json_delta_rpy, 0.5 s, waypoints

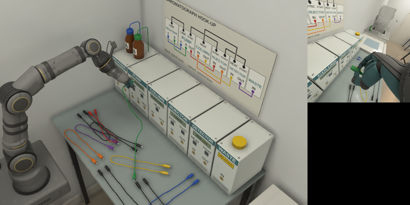R 530 -51 343, 44 13 -89, 7 -99 -11, 2, tips 15 29 90, 15 48 92, 6 38 52. Base. Camera 21 -898 1163, 44 59 -68, 80 -61 -1

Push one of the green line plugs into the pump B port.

{"arm": {"position": {"x": 37.0, "y": 122.1, "z": -186.4}, "rotation": {"roll": -3.8, "pitch": 8.8, "yaw": 1.6}, "grip": 0.00, "thumb": {"thumb_x": 2.3, "thumb_y": 13.1, "thumb_z": -7.0}, "index": {"index_x": 3.1, "index_y": -12.9, "index_z": -8.1}, "middle": {"middle_x": 0.0, "middle_y": 0.0, "middle_z": -0.1}}, "base": {"forward": 0.0, "left": 0.1, "turn_left": 0.0}}
